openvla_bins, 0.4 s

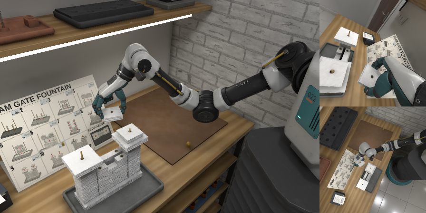R -171 21 915, -2 85 53, -94 17 -30, 59, tips 15 10 124, 23 84 125, 6 84 125, -10 43 56, -22 41 51. Base. Camera 1575, 6 -83 -56

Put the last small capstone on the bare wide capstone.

107 155 55 130 94 112 118 128 128 128 128 128 128 128 128 128 128 128 128 128 128 128 128 128 128
